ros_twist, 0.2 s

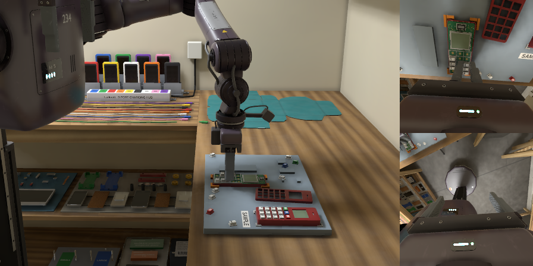R 230 -105 401, 0 0 -100, 0 -100 0, 110. L 441 212 47, 0 0 -100, 27 -96 0, 17. Base. Camera 697 -893 530, -27 91 -32, 96 29 0

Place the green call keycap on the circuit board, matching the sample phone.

right_twist: {linear: {x: 0.000, y: 0.000, z: 0.000}, angular: {x: 0.00, y: 0.00, z: 0.00}}
right_gripper: {position: 0.110}
left_twist: {linear: {x: 0.045, y: 0.062, z: 0.026}, angular: {x: 0.00, y: 0.00, z: 0.38}}
left_gripper: {position: 0.017}
cmd_vel: {linear: {x: 0.000, y: 0.000}, angular: {z: 0.00}}
